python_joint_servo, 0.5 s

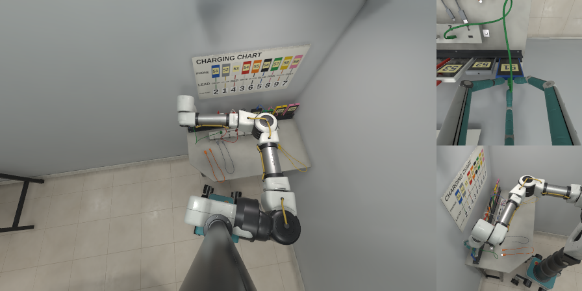R joints 87 -7 -93 91 66 -83 20, 541 284 178, 33 13 -93, 13 97 19, 25, tips 0 -19 199, 17 10 199, -16 10 200. Torso joints 429. Base. Camera 39 10 1078, 35 7 -93, 20 -98 0
arm.servo_j([1.519, -0.129, -1.620, 1.585, 1.152, -1.448, 0.342])
arm.gripper.move(0.025)
arm.move_thumb(0.000, -0.019, 0.199)
arm.move_index(0.017, 0.010, 0.199)
arm.move_middle(-0.016, 0.010, 0.200)
torso.move(0.429)
base.move(0.000, 0.000, 0.000)

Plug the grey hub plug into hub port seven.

arm.servo_j([1.577, -0.134, -1.552, 1.577, 1.212, -1.503, 0.316])
arm.gripper.move(0.026)
arm.move_index(0.017, 0.010, 0.200)
arm.move_middle(-0.016, 0.009, 0.199)
